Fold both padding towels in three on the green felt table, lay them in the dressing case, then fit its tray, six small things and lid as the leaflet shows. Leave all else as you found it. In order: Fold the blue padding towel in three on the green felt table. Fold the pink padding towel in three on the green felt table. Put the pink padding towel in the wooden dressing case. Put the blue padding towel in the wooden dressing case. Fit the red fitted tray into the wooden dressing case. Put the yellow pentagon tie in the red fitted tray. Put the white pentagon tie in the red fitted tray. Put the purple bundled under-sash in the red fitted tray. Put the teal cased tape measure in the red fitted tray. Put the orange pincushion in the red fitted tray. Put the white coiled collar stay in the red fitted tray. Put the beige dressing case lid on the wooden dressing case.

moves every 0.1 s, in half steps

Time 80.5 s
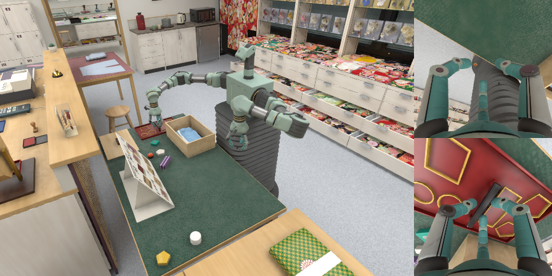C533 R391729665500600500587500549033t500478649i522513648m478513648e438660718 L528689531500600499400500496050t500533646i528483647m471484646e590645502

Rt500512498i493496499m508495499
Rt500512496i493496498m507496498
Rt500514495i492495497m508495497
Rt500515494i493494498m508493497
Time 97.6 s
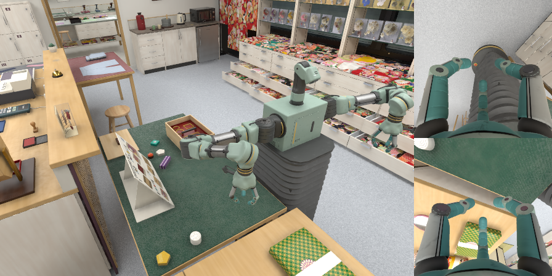C533 R521694438500600500593500536042t500474646i526516647m474515646e470654480 L710689517501600500502500400050t500533646i528483647m471484646e740645578

R381532459498536501500e478502563
R381532459496536502500e483506551
R381532459496536502500e488508539
R382530461496536502500e492506529
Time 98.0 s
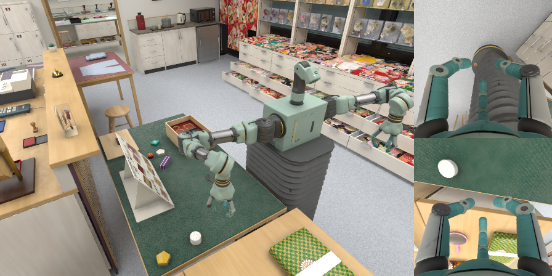C533 R499700430500600499599501514042t500474646i526516647m474515646e467655491 L710689517501600500502500400050t500533646i528483647m471484646e740645578

R382530461496536502500e496508513
R384530460496536502500
R384530460496536502500
R384530460496536502500
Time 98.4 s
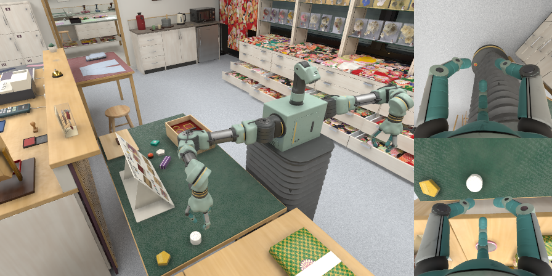C533 R480705423499600498600501494042t500474646i526516647m474515646e466656493 L710689517501600500502500400050t500533646i528483647m471484646e740645578

R384530460496536502500
R384530460496536502500
R384530460498536501500
R385528459499536503500e519506439
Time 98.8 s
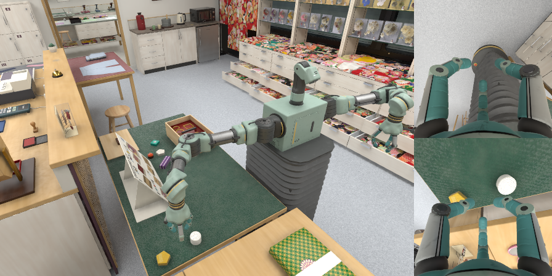C533 R455712415498600497595501469042t500474646i526516647m474515646e468656487 L710689517501600500502500400050t500533646i528483647m471484646e740645578

R391526461497534504500e525508429
R412522468497526504500
R439514477496518502500
R470504488498510501500
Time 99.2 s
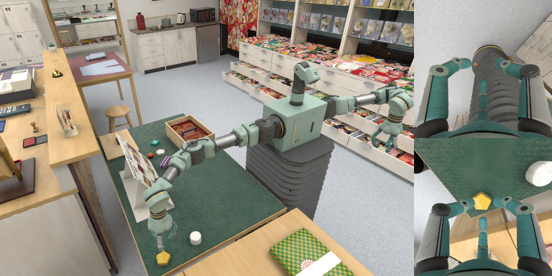C533 R440717409497600497589501454042t500474646i526516647m474515646e472657476 L710689517501600500502500400050t500533646i528483647m471484646e740646578

R488498495
hold
hold
hold
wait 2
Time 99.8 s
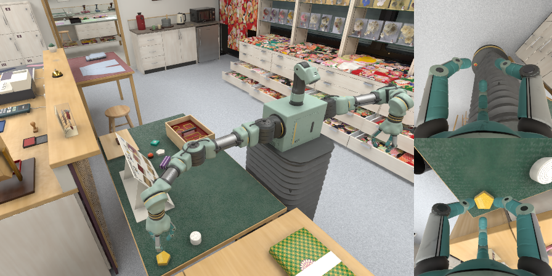C533 R439717409497600497588501453042t500474646i526516647m474515646e473657474 L710689517501600500502500400050t500533646i528483647m471484646e740646578

hold
R504496503
hold
hold
R501496502
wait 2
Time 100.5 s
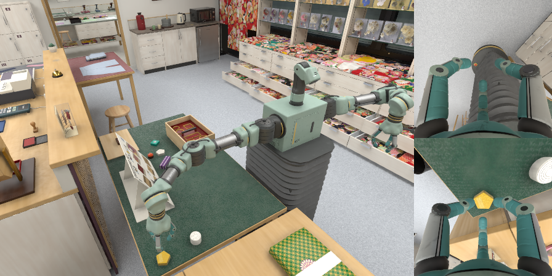C533 R440717408497600496588501453042t500474646i526516647m474515646e473657474 L710689517501600500502500400050t500533646i528483647m471484646e740646578

Rt500505500i494496500m490506501
Rm489507502
Ri494496500m489507502
Ri496497500m488507501
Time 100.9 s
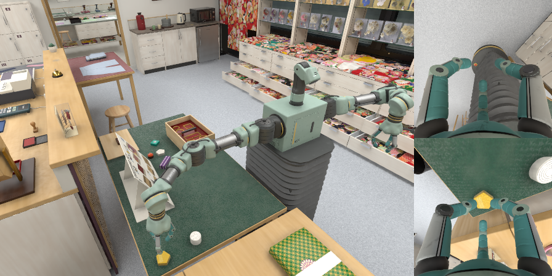C533 R440717408497600496588501453042t500479646i520512647m464521648e473657474 L710689517501600500502500400050t500533646i528483647m471484646e740646578

Rm488507500
Rm489506500
Rm490506499
Rm491505498
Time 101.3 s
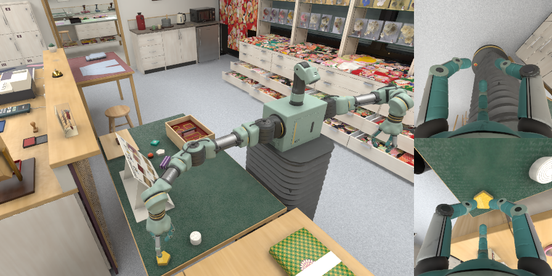C533 R440717408497600496588501453049t500479646i518511647m452528648e473657474 L710689517501600500502500400050t500533646i528483647m471484646e740646578

hold
hold
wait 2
R500496504m499500500
hold
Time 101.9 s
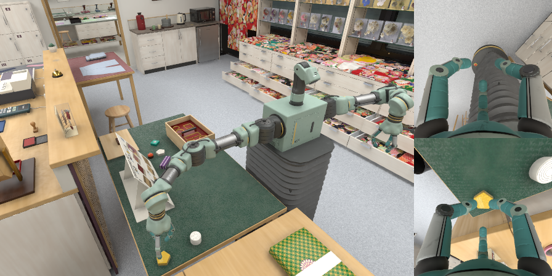C533 R440717409497600496588501453054t500479646i518511647m446532646e473657474 L710689517501600500502500400050t500533646i528483647m471484646e740646578

hold
hold
R499520503
R497544504
